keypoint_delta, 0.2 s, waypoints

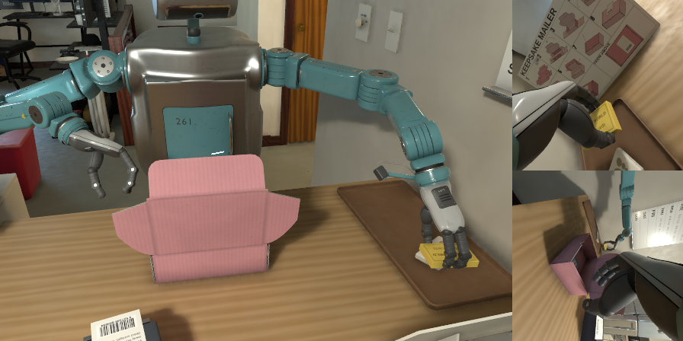R -298 440 731, 20 81 -55, 98 -17 11, 39, tips 15 20 124, 21 74 125, 4 74 125. L 367 504 616, 17 98 4, -22 0 97, 54, tips 16 -12 124, 21 -79 125, 4 -82 125. Base. Camera 593, 1 47 88, 100 -1 0

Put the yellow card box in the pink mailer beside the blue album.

R500500500496501499505499500t500500500i500501500m500500500 L500499500503501486497501514t502473495i499518497m500511498
